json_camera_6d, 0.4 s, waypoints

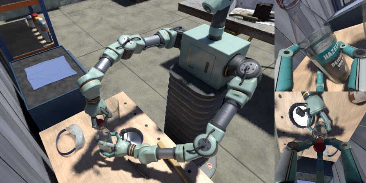R -178 146 893, 3 73 68, -94 25 -23, 28, tips 0 -24 146, 19 10 145, -19 10 145. L -180 268 987, -94 -13 33, 33 -65 69, 84, tips 0 58 146, 41 -22 147, -40 -23 147. Camera 966, -3 -73 -68
{"right": {"position": [-0.178, 0.146, 0.893], "rotation": [0.339, 0.634, -0.695, -0.940, 0.253, -0.227], "gripper": 0.028, "thumb": [0.000, -0.024, 0.146], "index": [0.019, 0.010, 0.145], "middle": [-0.019, 0.010, 0.145]}, "left": {"position": [-0.180, 0.268, 0.987], "rotation": [-0.126, -0.753, -0.646, 0.330, -0.646, 0.688], "gripper": 0.084, "thumb": [0.000, 0.058, 0.146], "index": [0.041, -0.022, 0.147], "middle": [-0.040, -0.023, 0.147]}}

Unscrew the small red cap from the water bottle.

{"right": {"position": [-0.171, 0.133, 0.884], "rotation": [0.338, 0.634, -0.695, -0.940, 0.253, -0.227], "gripper": 0.013, "thumb": [0.000, -0.007, 0.139], "index": [0.004, -0.003, 0.135], "middle": [-0.004, -0.002, 0.136]}, "left": {"position": [-0.180, 0.268, 0.987], "rotation": [-0.123, -0.751, -0.649, 0.330, -0.647, 0.687], "gripper": 0.086, "thumb": [0.000, 0.059, 0.146], "index": [0.042, -0.023, 0.147], "middle": [-0.041, -0.024, 0.147]}}
